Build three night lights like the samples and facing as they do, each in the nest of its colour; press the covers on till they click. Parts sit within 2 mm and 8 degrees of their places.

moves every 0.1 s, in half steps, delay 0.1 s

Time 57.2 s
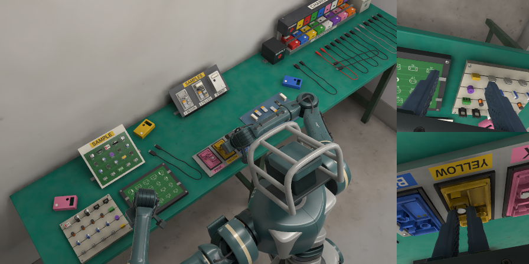C554 R521859492469587539420499440011e602813509 L439836398476596510421486440060e451805321

hold
R500500500500500500505
hold
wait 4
R500488500
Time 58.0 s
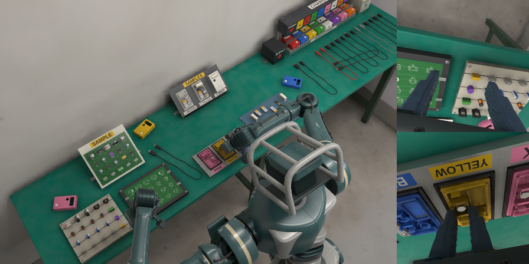C554 R521859492469587539420499440016e602813509 L439836398476596510421486440060e451805321

R503476501
R513464510500492500500
R528464520500484500506
R546470535500474500500
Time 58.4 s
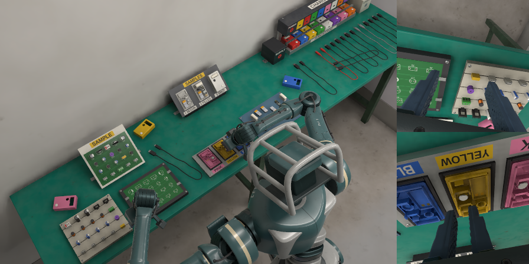C554 R525851495466587537425499434022e607810510 L439836398476596510421486440060e451805321

R561480546500462500500
R572486552497446499500
R579492553499432498500
R584494558500430500500
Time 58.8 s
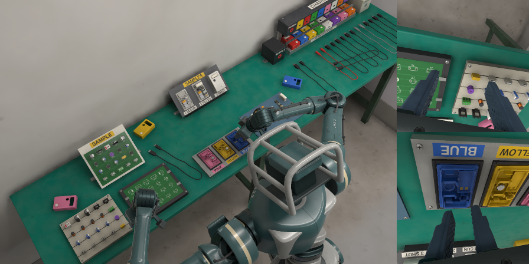C554 R538849504457587523452499413022e635809505 L439836398476596510421486440060e451805321

R587496560501434502500
R590498563501438502500
R594502562502438499500
R596504561502434499500
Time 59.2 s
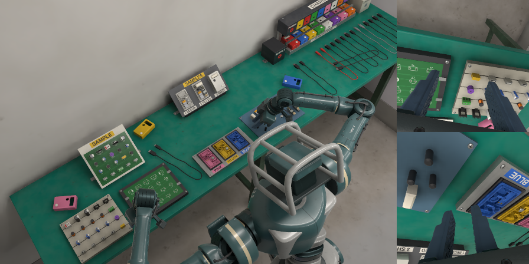C554 R559849519450587500500500400022e655809494 L439836398476596510421486440060e451805321

R596506561501428502500
R587508556501428502500
R580510550501430502500
R571516543500446500500e487498514
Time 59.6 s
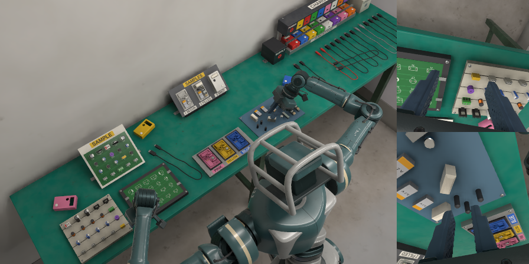C554 R575850529454586479543501409022e657809492 L439836398476596510421486440060e451805321

R566524541500464500500
R546526530502478499500
R524526516502486499500
R509516505502492499500
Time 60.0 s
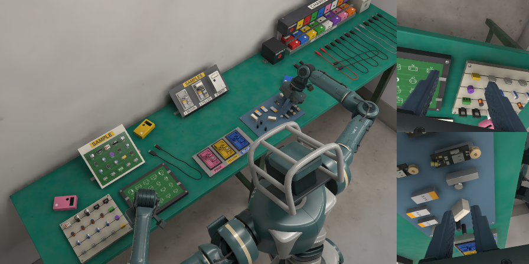C554 R585855536459586470560501420022e655810493 L439836398476596510421486440060e451805321

hold
hold
R500500500
R501502502
R501506502
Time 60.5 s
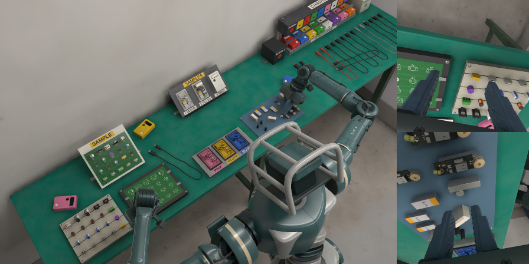C554 R586856536459586471560501420022e655810493 L439836398476596510421486440060e451805321

R500514500
R499524498
R499530498
R500528500500502500500
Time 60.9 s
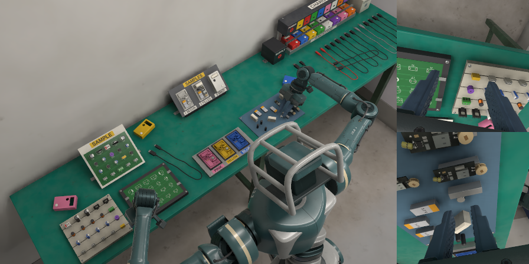C554 R586861536459586471560501420022e655811493 L439836398476596510421486440060e451805321

R500520500
R500512500
hold
hold
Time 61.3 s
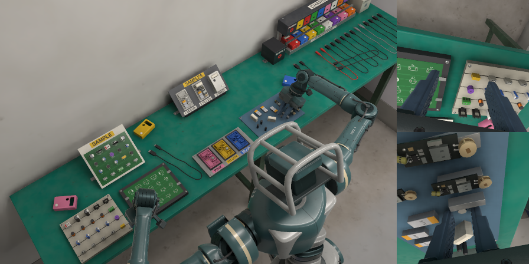C554 R586863536459586471560501420022e655811493 L439836398476596510421486440060e451805321

hold
R500498500500500500487
hold
hold
hold
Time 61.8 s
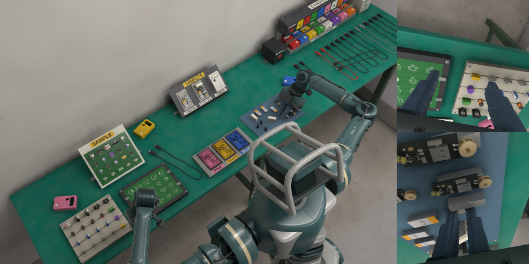C554 R586863536459586471560501420011e655811493 L439836398476596510421486440060e451805321

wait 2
R500490500
R500476500
R500458500
R497450497500504500500
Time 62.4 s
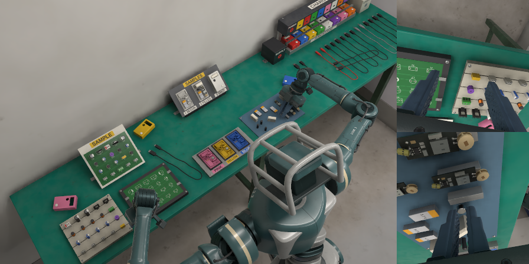C554 R586857536459586471559501420011e656810493 L439836398476596510421486440060e451805321

R479454487500512500500
R460466474500522500500
R446480467500540500500
R439488465500556500500
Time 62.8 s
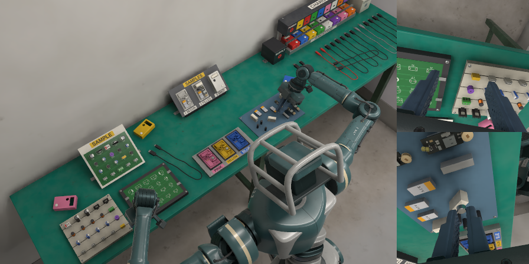C554 R579851531455587478545501411011e658809492 L439836398476596510421486440060e451805321

R434494463500566500500
R430496458498572501500
R426498454497572499500
R422500451499570498500
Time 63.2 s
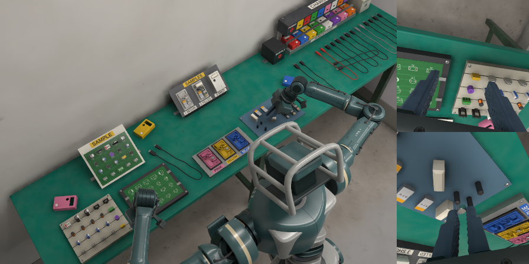C554 R562850521450587504492501400011e660809490 L439836398476596510421486440060e451805321

R420500450500570500500e457500536
R425502452501570502500e441496545
R433504457501572502500e417500551
R440506463500574500500
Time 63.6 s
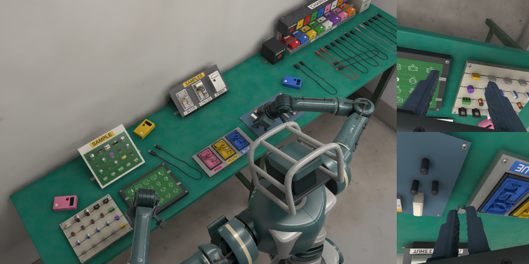C554 R549850512457586525451501413011e647809499 L439836398476596510421486440060e451805321

R443510464499564503500
R447514464501548502500
R461518471501532502500
R475520482501520502500
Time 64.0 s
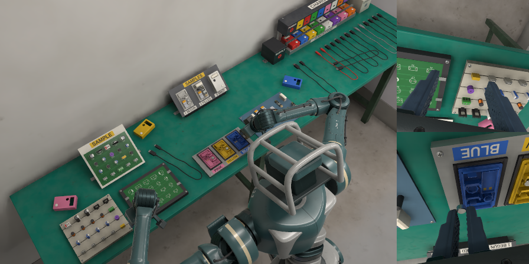C554 R538853505467586539423500436011e627811507 L439836398476596510421486440060e451805321

R490516491498512501500
hold
hold
hold
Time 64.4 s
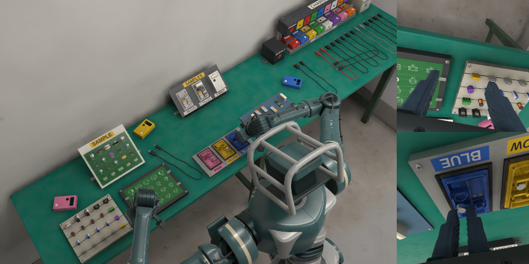C554 R537855504469586540420500440011e624812508 L439836398476596510421486440060e451805321

R498502501
R498506501501500502500
R499510498
R501514497
R500516500
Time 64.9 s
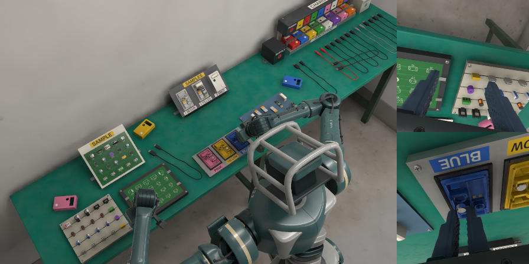C554 R537856504469586541420499440011e624813508 L439836398476596510421486440060e451805321

R501514502
hold
R500502500
hold
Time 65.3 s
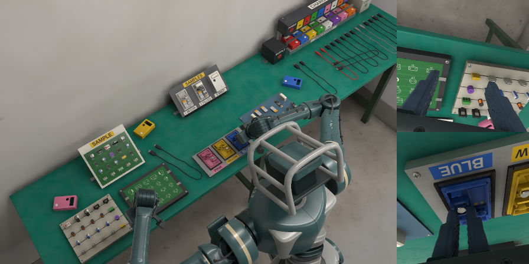C554 R537858504469586541420499440011e624814508 L439836398476596510421486440060e451805321

hold
R500500500500500500505
hold
hold
hold
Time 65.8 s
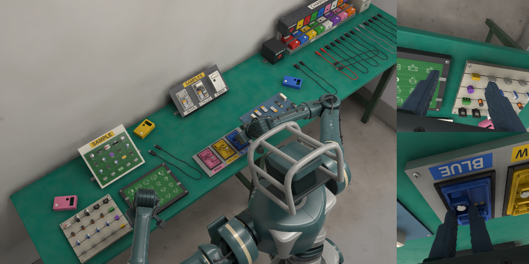C554 R537858504469586540420499440016e624814508 L439836398476596510421486440060e451805321

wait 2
R500490500
R501480502
R504472509e509480501
R512470523500500500507
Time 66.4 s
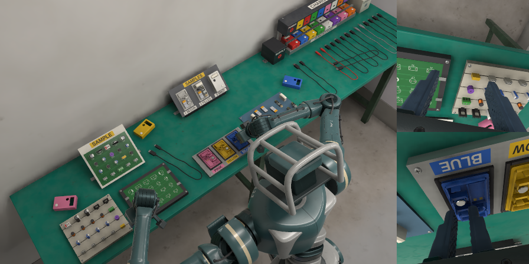C554 R537854505468586540420499440017e625812508 L439836398476596510421486440060e451805321

R525476548500498500500
R537484571
R547494589500496500500
R552498595499496498500
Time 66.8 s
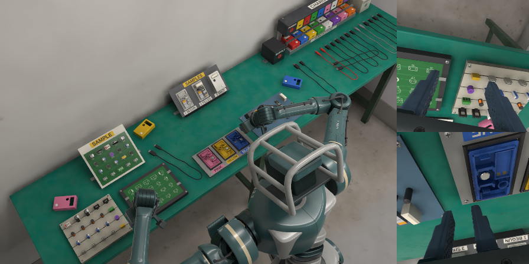C554 R545851520468586540422499438023e636810504 L439836398476596510421486440060e451805321

R554502599500496500500
R550506596500496500500
R545512585500496500500
R539514570502496499500e525494487
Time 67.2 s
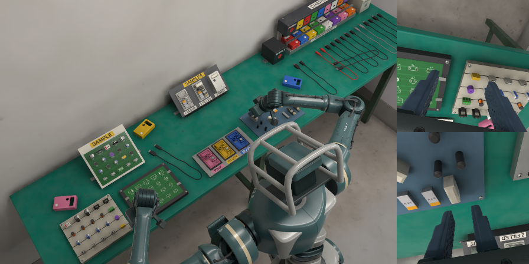C554 R554852537467586539423499436023e646810500 L439836398476596510421486440060e451805321

R527518547
R513516525
R503512507
R501504502500500500500
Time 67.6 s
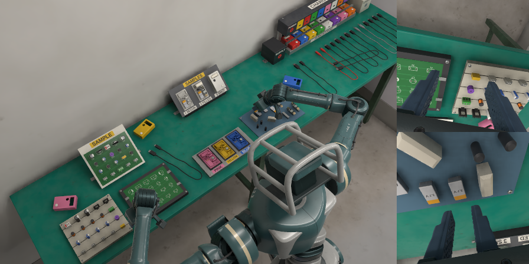C554 R558855544467586539424500435023e647810499 L439836398476596510421486440060e451805321

hold
hold
R499504498
R501508497498500501500
R501518497
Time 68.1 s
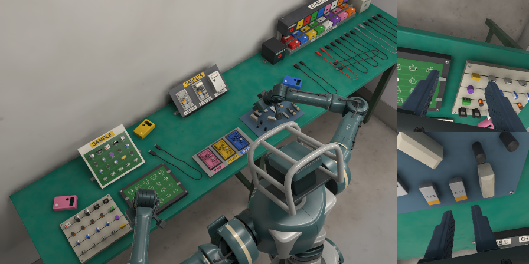C554 R558856544467586539424500435023e647810499 L439836398476596510421486440060e451805321

R502524499
R500526500
R498520501
R500512500
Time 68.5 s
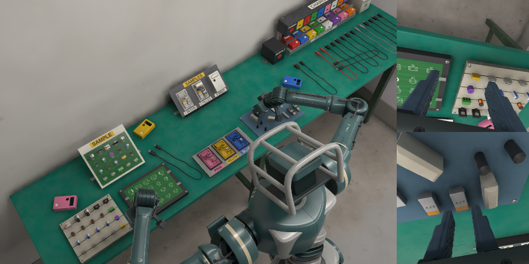C554 R558861544466586538424499435023e647812499 L439836398476596510421486440060e451805321

hold
hold
hold
R500500500500500500490
hold
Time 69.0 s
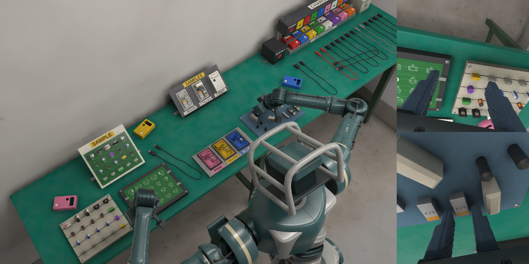C554 R558862544466586538424499435022e648812499 L439836398476596510421486440060e451805321

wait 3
R500500500500500500497
R500500500500500500497
hold
hold
R500486500
R500470500
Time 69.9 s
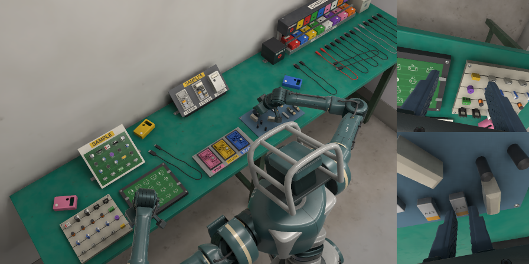C554 R558860544466586538424499435016e648812499 L439836398476596510421486440060e451805321

R497452497
R492444491
R471448469
R451460443
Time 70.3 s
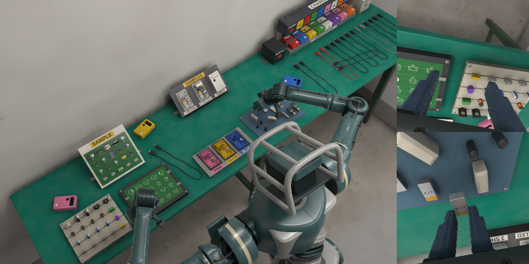C554 R554849539466586538424499435016e646809500 L439836398476596510421486440060e451805321

R431474421500502500500
R422484410500504500500e431490532
R417492403
R416496401499502498500
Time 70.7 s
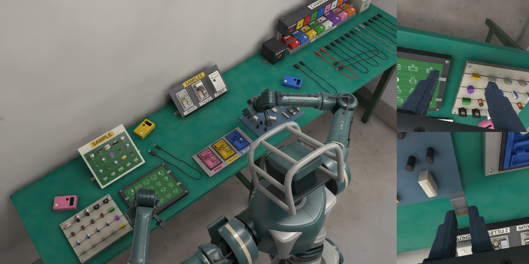C554 R538846520467586539423499437016e633808506 L439836398476596510421486440060e451805321

R417498403500504500500
R416500401
R419502402500502500500e380494510
R418506400e374492500
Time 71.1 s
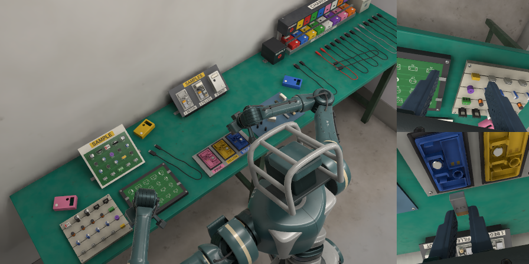C554 R523846502468586539421499438016e609808510 L439836398475596510421486440060e451805321

R418508405500502500500e372494490
R421512408500504500500e376502480
R429518417e390504471
R439524428
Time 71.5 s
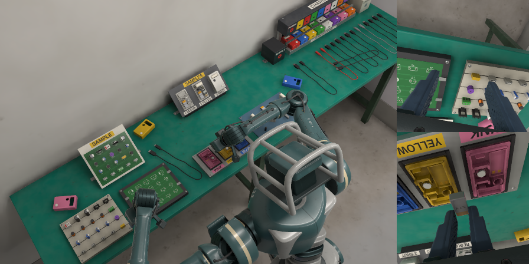C554 R505850481470587540420500440016e584807506 L439836398476596510421486440060e451805321

R460526454
R480526474
R494516492
hold
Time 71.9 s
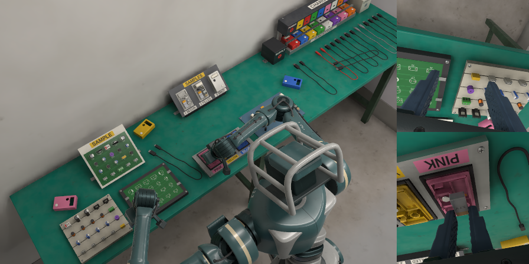C554 R501854476470587540420500440016e576810503 L439836398476596510421486440060e451805321

hold
R498504501499502503500
R497508499
R497516499498502501500
R500522500
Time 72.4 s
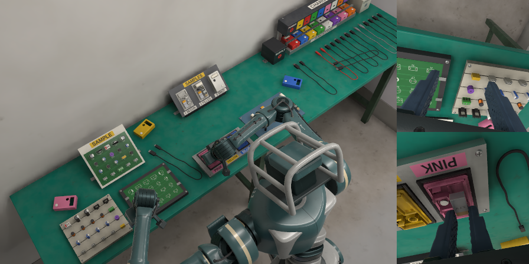C554 R501855476469586539420498441016e576811503 L439836398476596510421486440060e451805321

R500524500
R502518499
R500510500
hold
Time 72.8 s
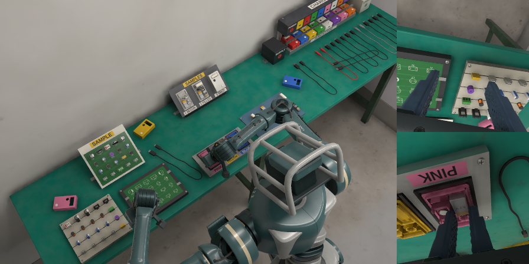C554 R501858476469586540419498441016e576813502 L439836398476596510421486440060e451805321

hold
R500504500
R500500500499500498510
R500500500499500498505
hold
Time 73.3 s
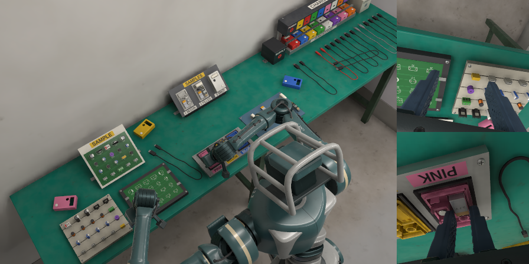C554 R501858476470587539419498441021e576813502 L439836398476596510421486440060e451805321

hold
hold
hold
R500486500
R503472503500500500506
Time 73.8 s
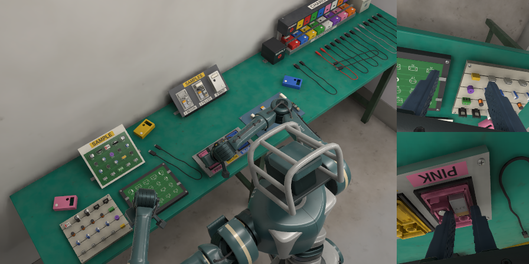C554 R501858476470587539419498441021e576813502 L439836398476596510421486440060e451805321

R518462521
R537460541
R559466566e588480532
R576476585e611486530
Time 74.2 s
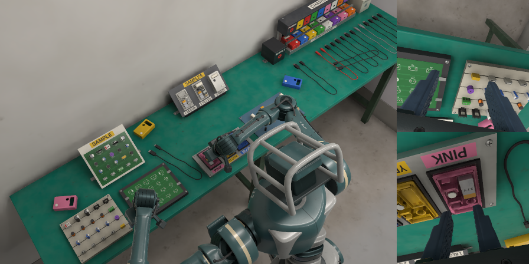C554 R506850482469587539419498441027e586809506 L439836398476596510421486440060e451805321

R584486594e627490526
R585492596
R586494598
R585498596
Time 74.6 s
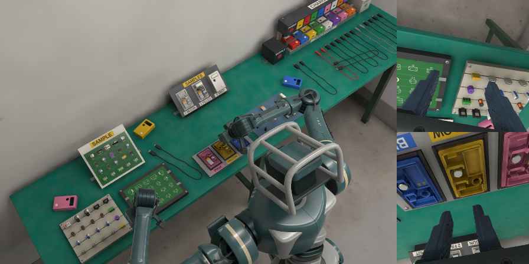C554 R526847504469587539419498441027e612808510 L439836398476596510421486440060e451805321

R585500596502500499500
R585502596
R586504598e598496471
R586506598
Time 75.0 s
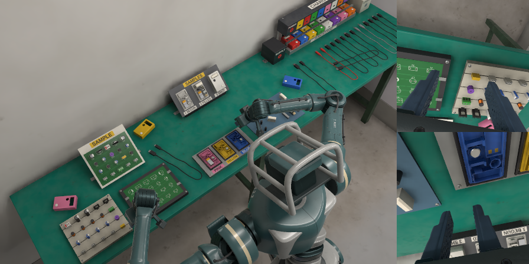C554 R541847522469586540420499441027e635809505 L439836398476596510421486440060e451805321

R584508594
R580514590502498499500
R572522580
R562528567
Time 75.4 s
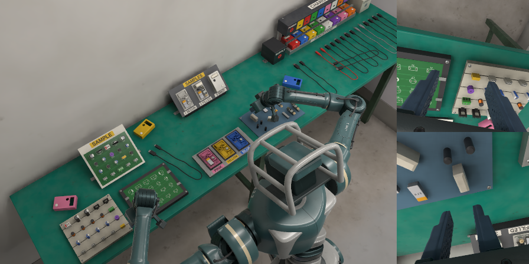C554 R558850541469586540420500440027e648809498 L439836398476596510421486440060e451805321

R541530543
R521526524
R508516508
R502506504
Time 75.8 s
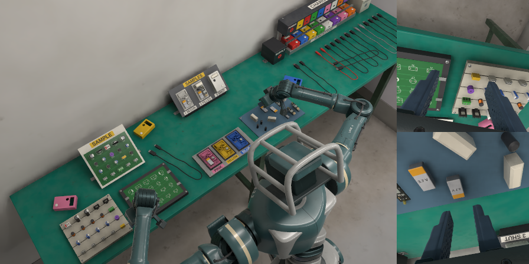C554 R566855550469586541420500440027e651810496 L439836398476596510421486440060e451805321

R500500500
hold
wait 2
R500504500
R499510498
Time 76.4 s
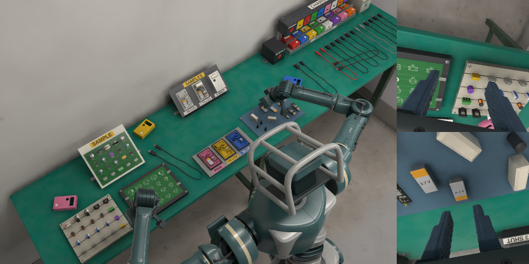C554 R566856550469586541420500440027e651810496 L439836398476596510421486440060e451805321

R499516498498502501500
R499520498
R499524498
R499524498
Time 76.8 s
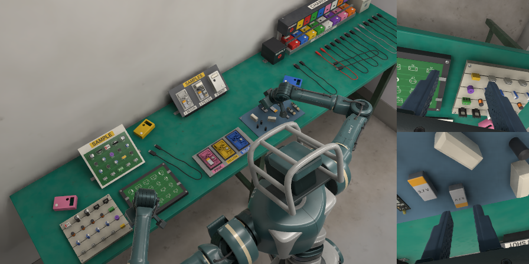C554 R566860549469586540419499441027e651811496 L439836398476596510421486440060e451805321

R500514500
R500506500
hold
hold
R500500500500500500486
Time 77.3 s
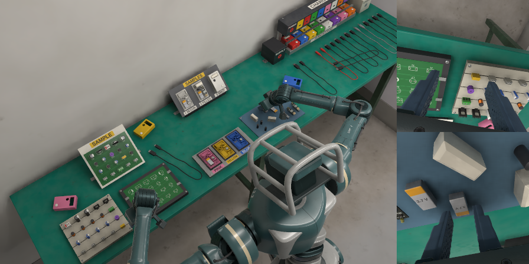C554 R566862549469586540419499441027e651812496 L439836398476596510421486440060e451805321

hold
hold
hold
hold
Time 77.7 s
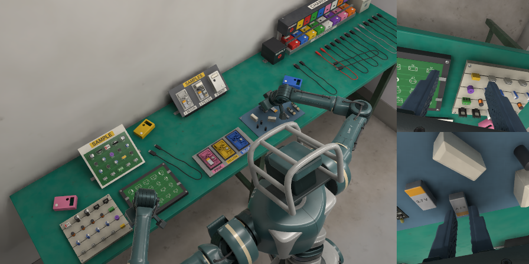C554 R566862549469586540419499441016e651812496 L439836398476596510421486440060e451805321

R500500500500500500497
R500500500500500500497
R500500500500500500497
R500500500500500500497
R500500500500500500497
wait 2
R500488500
R500474500
R500456500
R496446495
R482450479e492482508
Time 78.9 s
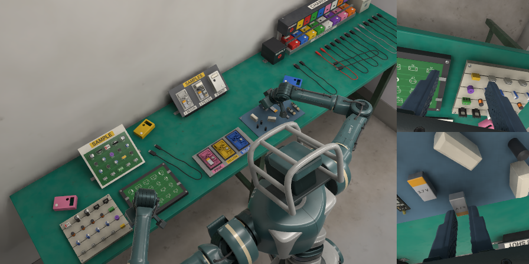C554 R566855549469586541419499441016e651810497 L439836398476596510421486440060e451805321

R464462457
R445474434
R434484417
R426490410
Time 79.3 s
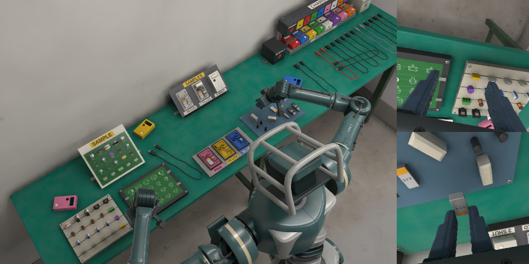C554 R557848539469586540420499441016e646808500 L439836398476596510421486440060e451805321

R425494406
R425498408
R425500408e415494530
R425502408e407490527
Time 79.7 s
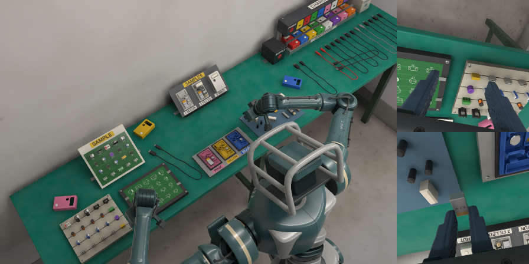C554 R540847517469586540419499441016e631808506 L439836398475596510421486440060e451805321

R425504406
R427508407499498498500
R430512413
R438518422
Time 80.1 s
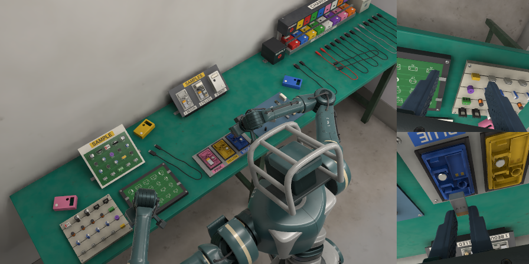C554 R525848498470587540420500440016e608808510 L439836398476596510421486440060e451805321

R449522437
R467524460
R482522479
R494514492
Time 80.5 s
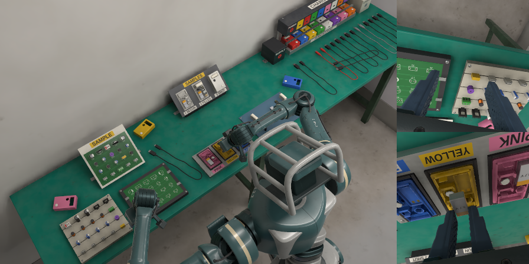C554 R517853489470587540420500440016e596811509 L439836398476596510421486440060e451805321

hold
hold
hold
R499502498499500503500
R497508499499502503500
